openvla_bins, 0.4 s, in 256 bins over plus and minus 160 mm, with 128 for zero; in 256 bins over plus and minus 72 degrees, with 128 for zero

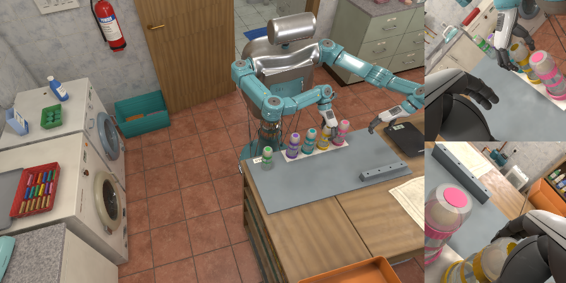R 596 -47 1372, 10 63 77, 28 72 -63, 63, tips 15 8 125, 21 86 126, 4 86 126. L 782 -59 1233, 8 64 76, 99 -15 2, 70, tips 15 -4 125, 21 -89 125, 5 -89 125. Base. Camera 2063, -9 -64 -76

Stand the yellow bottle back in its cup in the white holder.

127 123 122 128 128 128 177 128 128 128 128 128 128 128 128 128 128 128 128 128 128 128 186 128 128 128 128 128 128 128 128 128 128 128 128
